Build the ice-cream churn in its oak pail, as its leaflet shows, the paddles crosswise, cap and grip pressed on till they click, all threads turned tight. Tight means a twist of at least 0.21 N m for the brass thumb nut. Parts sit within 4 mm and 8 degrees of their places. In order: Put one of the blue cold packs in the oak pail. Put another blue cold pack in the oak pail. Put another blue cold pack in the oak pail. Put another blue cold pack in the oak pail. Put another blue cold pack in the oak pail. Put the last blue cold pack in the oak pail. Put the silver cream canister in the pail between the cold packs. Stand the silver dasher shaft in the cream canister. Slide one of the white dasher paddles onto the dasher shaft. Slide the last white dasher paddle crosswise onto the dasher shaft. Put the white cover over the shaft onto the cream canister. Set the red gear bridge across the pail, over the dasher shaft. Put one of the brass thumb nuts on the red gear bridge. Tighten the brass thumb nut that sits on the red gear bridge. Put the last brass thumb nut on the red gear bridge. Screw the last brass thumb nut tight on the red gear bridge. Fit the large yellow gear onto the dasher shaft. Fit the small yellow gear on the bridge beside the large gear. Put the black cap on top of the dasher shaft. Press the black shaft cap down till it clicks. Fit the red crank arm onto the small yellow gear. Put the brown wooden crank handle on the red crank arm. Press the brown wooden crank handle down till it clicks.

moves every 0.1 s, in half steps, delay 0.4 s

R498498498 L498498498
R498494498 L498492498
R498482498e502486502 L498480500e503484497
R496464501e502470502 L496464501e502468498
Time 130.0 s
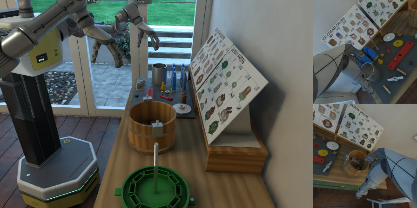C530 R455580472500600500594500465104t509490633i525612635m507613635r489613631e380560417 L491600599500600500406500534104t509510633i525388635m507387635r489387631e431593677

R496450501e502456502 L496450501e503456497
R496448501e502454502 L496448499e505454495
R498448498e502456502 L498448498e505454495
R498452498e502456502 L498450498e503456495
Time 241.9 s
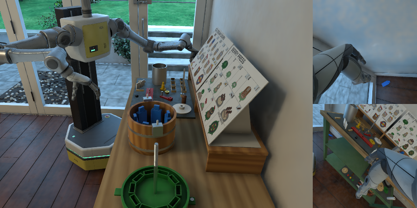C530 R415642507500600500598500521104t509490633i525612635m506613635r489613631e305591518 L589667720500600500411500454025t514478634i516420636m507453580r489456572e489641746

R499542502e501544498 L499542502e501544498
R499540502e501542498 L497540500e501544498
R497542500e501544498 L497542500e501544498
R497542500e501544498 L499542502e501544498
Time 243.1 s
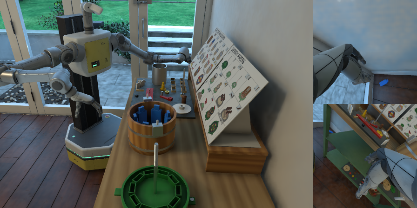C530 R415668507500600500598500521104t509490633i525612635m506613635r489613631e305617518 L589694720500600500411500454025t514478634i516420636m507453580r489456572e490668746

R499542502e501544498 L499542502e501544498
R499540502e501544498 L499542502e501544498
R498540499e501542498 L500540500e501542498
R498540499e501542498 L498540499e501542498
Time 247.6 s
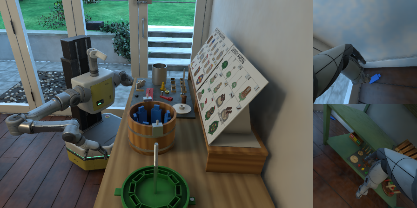C530 R415747507500600500598500521104t509490633i525612635m506613635r489613631e305696518 L589772720500600500411500454025t514478634i516420636m507453580r489456572e490746746

R497538500e500540500 L499538502e501540498
R499538502e501540498 L499538502e501540498
R500538500e501540498 L500538500e501540498
R500540500e501540498 L500538500e501540498
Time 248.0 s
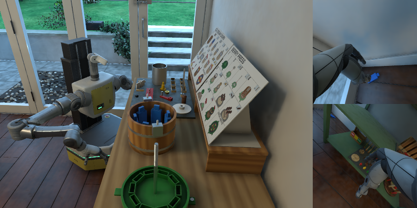C530 R415756507500600500598500521104t509490633i525612635m506613635r489613631e306705518 L589781720500600500411500454025t514478634i516420636m507453580r489456572e490755746

R500540500e501540498 L500538500e500540500
R499538502e500542500 L499540502e500542500
R497538500e500542500 L500540500e500542500
R497538500e500542500 L498538499e501542498
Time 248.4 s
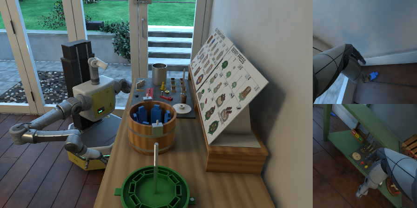C530 R415764507500600500598500521104t509490633i525612635m506613635r489613631e305713518 L589789720500600500411500454025t514478634i516420636m507453580r489456572e490764746

R500534500e501538498 L500532500e503540500
R500528500e501534498 L499526502e504536501
R500518500e501524498 L500518500e503524500
R499508502 L500508500e501512498
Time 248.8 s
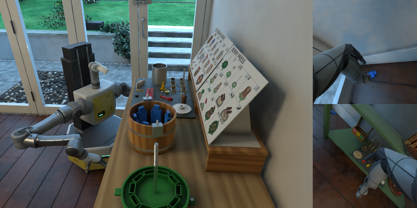C530 R415772507500600500598500521104t509490633i525612635m506613635r489613631e305722518 L589798720500600500411500454025t514478634i516420636m507453580r489456572e490772746

R499502502 Le500502500
hold
hold
hold
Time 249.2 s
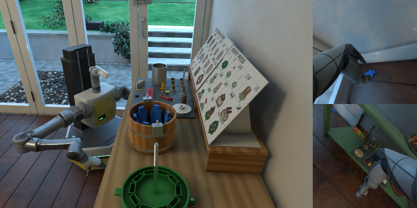C530 R415779507500600500598500521104t509490633i525612635m506613635r489613631e305729518 L589804720500600500411500454025t514478634i516420636m507453580r489456572e490779746

L506520512
L516544525
L523566535
L528572539
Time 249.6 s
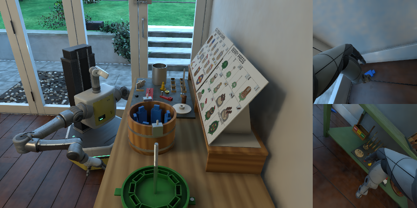C530 R415779507500600500598500521104t509490633i525612635m506613635r489613631e305729518 L589804720500600500411500454025t514478634i516420636m507453580r489456572e490780747

L529578542501498498500
L530578543
L530580543500498497500
L530578543
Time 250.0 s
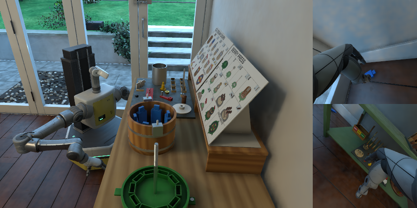C530 R415779507500600500598500521104t509490633i525612635m506613635r489613631e305729518 L592814725499600500411499454025t514477634i516420636m507453580r489456572e489781746

L523574535
L518566526
L511560516
L506552509
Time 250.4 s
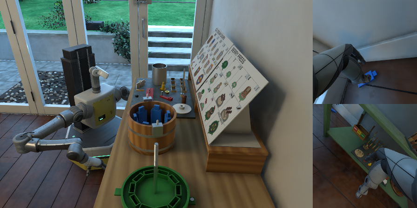C530 R415779507500600500598500521104t509490633i525612635m506613635r489613631e305729518 L599831734499600500412499453025t514477634i516420636m507453580r489456572e490783743

L502544504
L502538501
L501522498
L500506500
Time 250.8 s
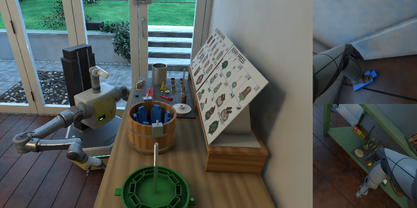C530 R415779507500600500598500521104t509490633i525612635m506613635r489613631e305729518 L602845739500600499412499453025t514477634i516420636m507453580r489456572e492785737

hold
hold
hold
hold
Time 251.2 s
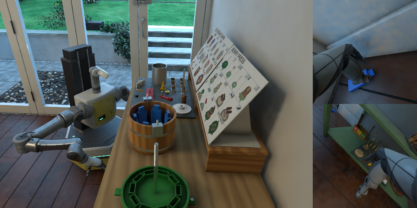C530 R415779507500600500598500521104t509490633i525612635m506613635r489613631e305729518 L602851739500600500412500453025t514477634i516420636m507453580r489456572e492787734

hold
L502498501
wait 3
L498518499
L500538497
L500544497
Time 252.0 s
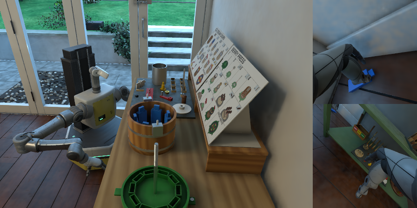C530 R415779507500600500598500521104t509490633i525612635m506613635r489613631e305729518 L602851740500600500412500453025t514477634i516420636m507453580r489456572e493787734

L500534500
L500526500
L500522500
L500512500
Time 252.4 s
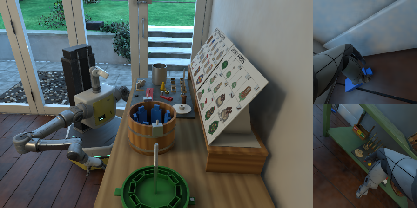C530 R415779507500600500598500521104t509490633i525612635m506613635r489613631e305729518 L602857739500600500412500453025t514477634i516420636m507453580r489456572e493788731

L500502500
hold
Li500501500
Lt501497501i500504500
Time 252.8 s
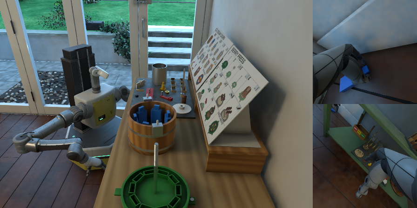C530 R415779507500600500598500521104t509490633i525612635m506613635r489613631e305729518 L602862739500600500412500453025t514477634i516420636m507453580r489456572e495789727

hold
Lt501496500i500504500
Lt501495500i500505500
Lt501495500
Li500505500
Lt501496500i500505500
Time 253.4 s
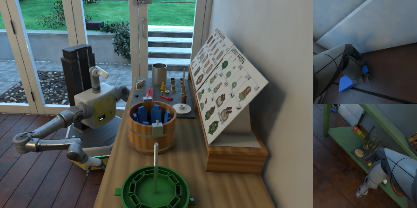C530 R415779507500600500598500521104t509490633i525612635m506613635r489613631e305729518 L602863739500600500412500453022t514476634i516422636m507453580r489456572e495789727

Lt501496500i500505500
Lt501496500i500505500
Lt500497499i500504499r500500499
Lt501493498i501508497m500500498r500500498
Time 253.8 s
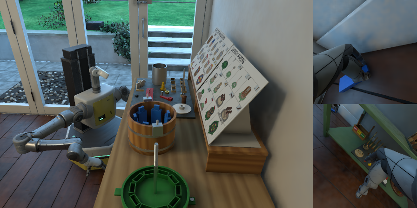C530 R415779507500600500598500521104t509490633i525612635m506613635r489613631e305729518 L602862739500600500412500453014t515470634i517427636m507453580r489456572e495789727

Lt502489497i502512496m500500496r500500497
Lt502489497r500500497
Lt501488497i501512497m500500497r500500497
Lt501488497m500500497r500500497
Lt501489497m500500497r500500497
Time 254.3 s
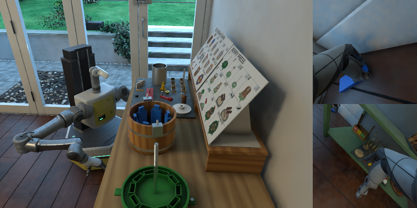C530 R415779507500600500598500521104t509490633i525612635m506613635r489613631e305729518 L603862739500600500412500453011t515469634i517430636m507453580r489456571e495789727

Lt501489497m500500497r500500497
Lt501488497m500500497r500499497
Lt501488497m500500497r500499497
L500488500t501488497m500500497r500499497
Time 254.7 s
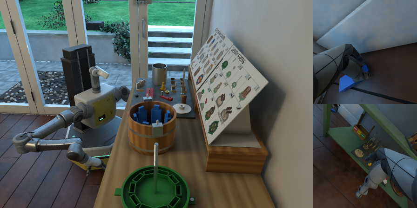C530 R415779507500600500598500521104t509490633i525612635m506613635r489613631e305729518 L603863739500600500412500453010t515468634i516431636m507453575r489456566e495789727

L500478500t501488497m500500497r500499498
L500464500t501488497m500499497r500499498e495492524
L498458499t501488497r500498499e494490528
L499450502t500488497e494488528
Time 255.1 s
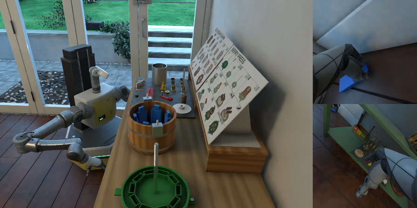C530 R415779507500600500598500521104t509490633i525612635m506613635r489613631e305729518 L602862739500600500412500453011t515468634i516431636m507452571r489455563e495789727

L500446500t500488497e496490525
L500444500t500488497e497488523
L500446500t500488497e499488522
L500450500t500488497e501486518
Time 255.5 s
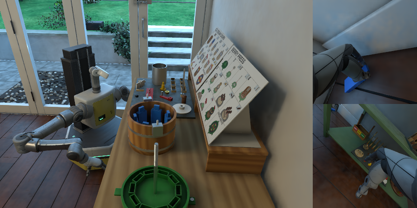C530 R415779507500600500598500521104t509490633i525612635m506613635r489613631e305729518 L602855739501600500412500453011t515468634i516431636m507452568r489454560e493788731

L500458500t500488497e502488514
L502464501t500488497
L499470502t500488497
L492478511t500488497
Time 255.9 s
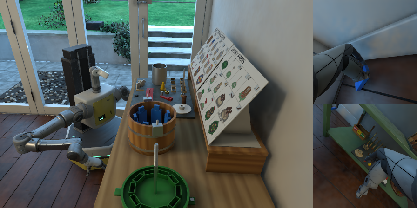C530 R415779507500600500598500521104t509490633i525612635m506613635r489613631e305729518 L603844739501600500412501453011t515468634i516431636m507451568r489453560e492785737

L487482523t500488497
L484486531t500488497
L484486531t500488497
L484490528t500488497
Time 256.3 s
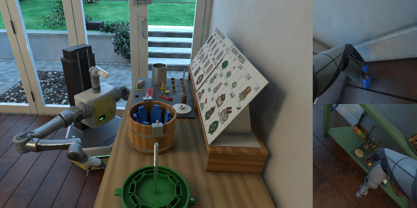C530 R415779507500600500598500521104t509490633i525612635m506613635r489613631e305729518 L602838739501600500412500453011t515468634i516431636m507451568r489453560e492783740

L485492526t500488497
L486494525t500488497
L487494523502500501500t500488497
L490496520t500488497
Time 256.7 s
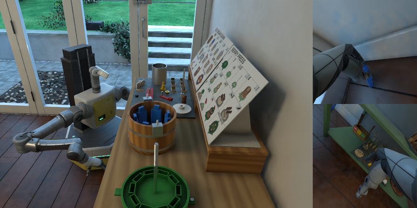C530 R415779507500600500598500521104t509490633i525612635m506613635r489613631e305729518 L599835745500600500412500453011t515468634i516431636m507451568r489453560e489783745

L491498518t500488497
L493498512t500488497
L496498509t499488497
L496498505t499488497
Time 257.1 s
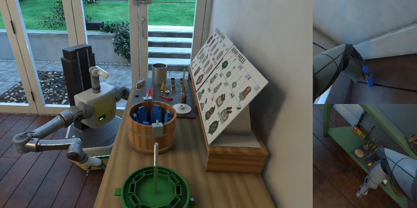C530 R415779507500600500598500521104t509490633i525612635m506613635r489613631e305729518 L596835750500600500412500453011t515468634i516431636m507451568r489453560e486782748

Lt499488497
Lt499488497
Lt499488497
Lt499488497
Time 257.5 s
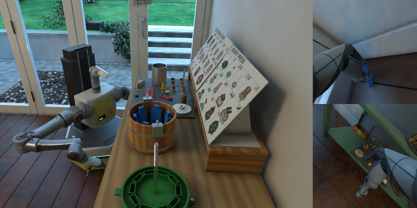C530 R415779507500600500598500521104t509490633i525612635m506613635r489613631e305729518 L595835753500600500412500453011t515469634i516431636m507451568r489453560e485782750

L499494494497500498500t499488497
L498492489492500494500t499488497
L497490480488500493500t499488497
L498490473484500491500t499488497
L497490465480500487500t499488497
L495490461477498485500t499488497
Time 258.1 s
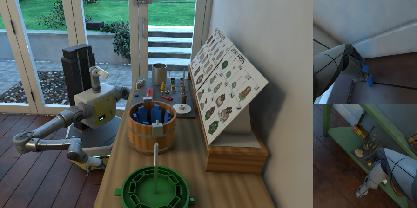C530 R415779507500600500598500521104t509490633i525612635m506613635r489613631e305729518 L595835753500600500412500453011t515469634i516431636m507451568r489453560e484782750

L494492458475498483500t499488497
L495494461475500483500t499488497
L497498465478500486500t499488497
L497498470481500488500t499488497e481518498
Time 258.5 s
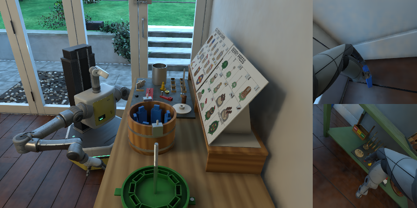C530 R415779507500600500598500521104t509490633i525612635m506613635r489613631e305729518 L595834747507599488412501453011t515469634i516431636m507451568r489453560e480785751

L497500480487500490500t499488497
L498500486492500494500t499488497
L499498492495500496500t499488497
Lt499488497
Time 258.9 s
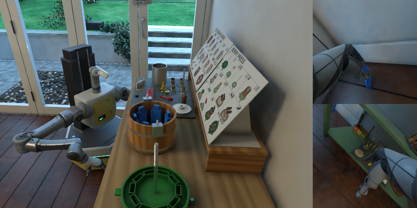C530 R415779507500600500598500521104t509490633i525612635m506613635r489613631e305729518 L594833738518594472412503452011t515469634i516431636m507451568r489453560e475790750

Lt498488497
Lt498488497
Lt498488497
L500498500498500499500t498488497
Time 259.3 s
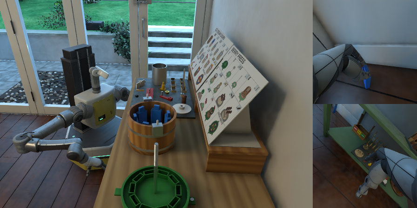C530 R415779507500600500598500521104t509490633i525612635m506613635r489613631e305729518 L594833734523591465413503451011t515469634i516431636m507451568r489453560e472793750

L499498502497500498500t498488497
L499498502495500496500t498488497
L499498502491500496500t498488497
L499502502491500496500t498488497
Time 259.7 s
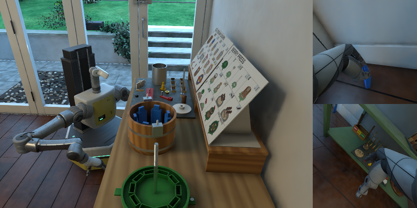C530 R415779507500600500598500521104t509490633i525612635m506613635r489613631e305729518 L594833734523591465413503451011t515469634i516431636m507451568r489453560e472793750

L498504503491500496500t498488497
L499504502492500494500t498488497
L499504502494500495500t498488497
L500502500t498488497
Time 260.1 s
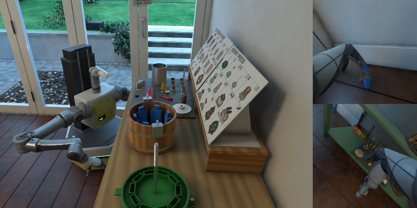C530 R415779507500600500598500521104t509490633i525612635m506613635r489613631e305729518 L594833734525589462413504451011t515469634i516431636m507451568r489453560e471793750

L500500500498500499500t498488497
Lt498488497
Lt498488497
Lt498488497
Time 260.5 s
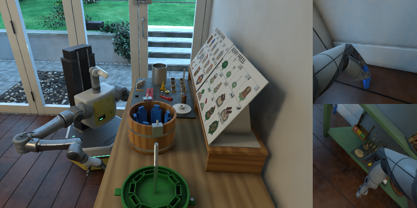C530 R415779507500600500598500521104t509490633i525612635m506613635r489613631e305729518 L594834734528586457413504451011t515469634i516431636m507451568r489453560e469795750

Lt498488497
Lt498488497
L498498503t498488497
L495498506t498488497
L494498511t497488497
L496500509t497488497
Lt497488497
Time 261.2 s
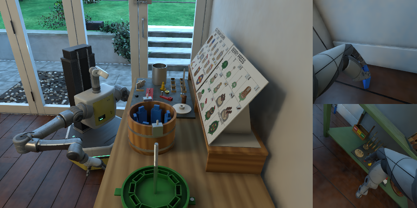C530 R415779507500600500598500521104t509490633i525612635m506613635r489613631e305729518 L594835734528585456413504451011t515469634i516431636m507451568r489453560e469795750

Lt498491498i502509498
Lt499497499i500503499
Lt500501500i500499500
hold
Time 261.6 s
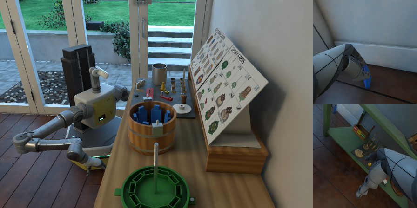C530 R415779507500600500598500521104t509490633i525612635m506613635r489613631e305729518 L593835736528585456413504451011t515469634i516431636m507451568r489453560e468795751

Lt500501500i500499500
Lt500501500
L499498502t500503500i500497500
Lt499506500i500493500m500501503r500501503
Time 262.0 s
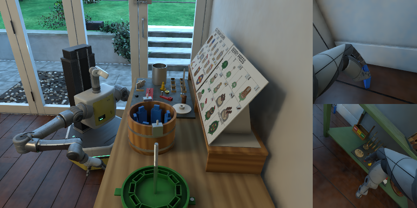C530 R415779507500600500598500521104t509490633i525612635m506613635r489613631e305729518 L593835736528585456413504451012t515469634i516431636m507451568r489453560e468795751

Lt499507500i500492500m500501505r500503506
Li500495500m500500506r500503507
Lt500502500m500500507r500502507
Lm500500506
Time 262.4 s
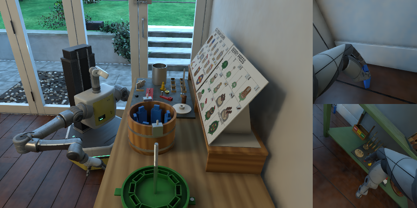C530 R415779507500600500598500521104t509490633i525612635m506613635r489613631e305729518 L593835736528585456413504451015t515471634i516428636m507451568r489453560e468795751

Lm500501505r500500503
Lm500500502r500500502
Lm500500502
hold
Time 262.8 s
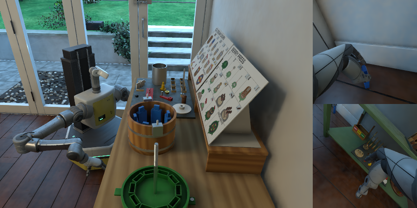C530 R415779507500600500598500521104t509490633i525612635m506613635r489613631e305729518 L593835736528585456413504451024t514477634i516421636m507452574r489456568e468795751

hold
hold
hold
L501498498505500504500
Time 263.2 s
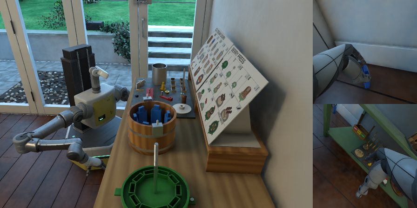C530 R415779507500600500598500521104t509490633i525612635m506613635r489613631e305729518 L593835736528585456413504451024t514477634i516421636m507453579r489457571e468795751

L502496497514500508500
L504494495522500514500
L504494495527500518500
L505492494531500519500
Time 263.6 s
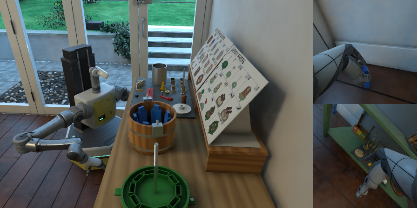C530 R415779507500600500598500521104t509490633i525612635m506613635r489613631e305729518 L593835736528585456413504451024t514477634i516421636m507453580r489457571e468795751

L505492494533500520500
L505494494531500521500
L504496495530502520500
L504496495527502518500
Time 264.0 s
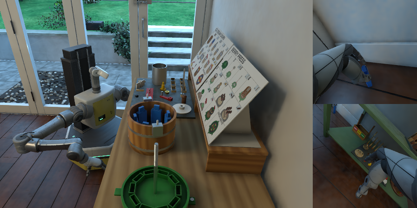C530 R415779507500600500598500521104t509490633i525612635m506613635r489613631e305729518 L593835736520593468413502451024t514477634i516421636m507453580r489457571e473792750

L502496497520500513500
L502496497511500506500
hold
L500498500
